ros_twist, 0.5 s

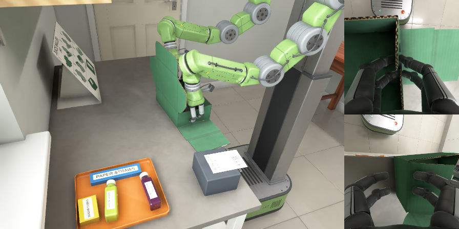R 505 -114 935, -6 45 -89, -11 88 46, 46, tips 18 -32 131, 18 31 130, -18 30 130, -18 -31 131. L 512 134 893, -13 -1 -99, -4 100 0, 0, tips 19 -1 143, 18 -15 141, -18 -7 139, -18 7 140. Base. Camera 875 871 1506, -27 -76 -59, -95 32 3

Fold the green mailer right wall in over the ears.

right_twist: {linear: {x: -0.001, y: 0.005, z: -0.018}, angular: {x: 0.00, y: 0.00, z: 0.00}}
right_gripper: {position: 0.050}
right_thumb: {thumb_x: 0.000, thumb_y: 0.000, thumb_z: 0.000}
right_index: {index_x: 0.000, index_y: 0.002, index_z: 0.000}
right_middle: {middle_x: 0.000, middle_y: 0.003, middle_z: 0.000}
right_ring: {ring_x: 0.000, ring_y: 0.000, ring_z: 0.000}
left_twist: {linear: {x: 0.000, y: -0.001, z: 0.000}, angular: {x: 0.00, y: 0.00, z: 0.00}}
left_gripper: {position: 0.000}
left_thumb: {thumb_x: 0.000, thumb_y: 0.000, thumb_z: 0.000}
left_index: {index_x: 0.000, index_y: 0.000, index_z: 0.000}
left_middle: {middle_x: 0.000, middle_y: 0.000, middle_z: 0.000}
left_ring: {ring_x: 0.000, ring_y: 0.000, ring_z: 0.000}
cmd_vel: {linear: {x: 0.000, y: 0.000}, angular: {z: 0.000}}
